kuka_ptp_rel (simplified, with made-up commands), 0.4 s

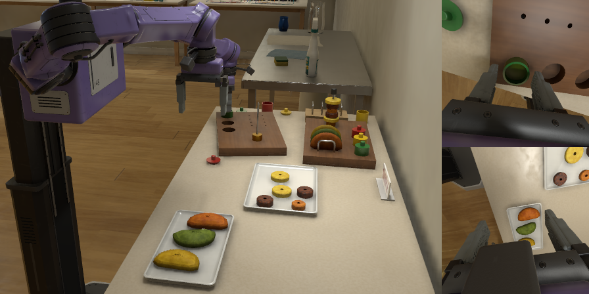R joints 127 45 66 112 -34 -101 2, 446 -154 263, 0 0 -100, 100 0 0, 94. L joints 123 93 44 110 -69 -92 -123, 409 461 70, 1 0 -100, 20 -98 0, 56. Torso joints 811. Base. Camera 692 -1301 649, -16 91 -39, 98 17 1

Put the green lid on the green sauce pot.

R: PTP_REL {A1 -0.03, A2 -0.01, A3 0.00, A4 -0.05, A5 0.00, A6 0.00, A7 -0.03}
L: PTP_REL {A1 -1.12, A2 -5.20, A3 -1.42, A4 -17.49, A5 4.79, A6 4.40, A7 1.81}
L: GRIP(27.3)
